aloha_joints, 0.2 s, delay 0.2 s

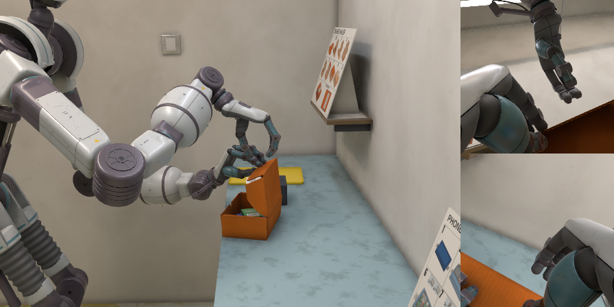R joints 70 34 -51 115 16 -101 68, 736 -126 1010, 16 -5 -99, 93 -32 17, 41, tips 22 27 153, 30 89 155, 6 89 154. L joints 28 9 -22 92 -7 29 22, 737 -31 937, 84 -54 -8, -6 5 -100, 3, tips 20 -46 153, 30 -68 155, 6 -72 155. Torso joints 496. Base. Camera 604 -1655 1388, 3 97 -24, 100 -4 -3
[0.489, 0.161, -0.391, 1.602, -0.129, 0.515, 0.378, 0.03, 0.020, -0.046, 0.153, 0.030, -0.068, 0.155, 0.006, -0.072, 0.155, 1.216, 0.590, -0.898, 2.012, 0.275, -1.763, 1.190, 0.35, 0.022, 0.027, 0.153, 0.030, 0.089, 0.155, 0.006, 0.089, 0.154, 0.496, 0.000, 0.000, 0.000]

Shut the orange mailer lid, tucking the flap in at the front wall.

[0.493, 0.168, -0.399, 1.600, -0.128, 0.495, 0.390, 0.00, 0.022, -0.058, 0.150, 0.029, -0.058, 0.152, 0.007, -0.061, 0.151, 1.175, 0.583, -0.914, 1.967, 0.236, -1.711, 1.199, 0.34, 0.022, 0.027, 0.153, 0.031, 0.089, 0.154, 0.006, 0.089, 0.154, 0.495, 0.000, 0.000, 0.000]
